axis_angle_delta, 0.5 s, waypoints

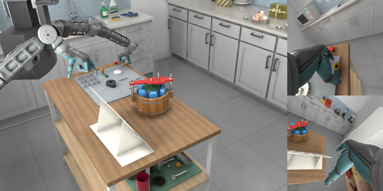R 399 -401 494, 0 0 -100, 98 17 0, 72, tips 15 -12 123, 16 105 124, 7 44 75, -10 40 66. L 383 734 24, 4 9 -100, 91 -42 0, 25, tips 17 -20 106, 16 -75 108, 6 -43 74, -10 -40 66. Base. Camera 783 -1483 1035, -10 85 -51, 99 8 -6

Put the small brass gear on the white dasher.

right position: 0.0 0.0 0.0; gripper: 7.1; thumb: 0.0 0.0 0.0; index: 0.0 0.0 0.0; middle: 0.0 0.0 0.0; ring: 0.0 0.0 -0.1
left position: 0.0 0.0 -2.1; rotation: 0.81 -0.34 -0.48 0.2; gripper: 2.5; thumb: -0.1 0.0 0.0; index: 0.0 0.0 0.0; middle: 0.0 0.0 0.0; ring: 0.0 0.0 0.0
base: 0.0 0.0 0.0
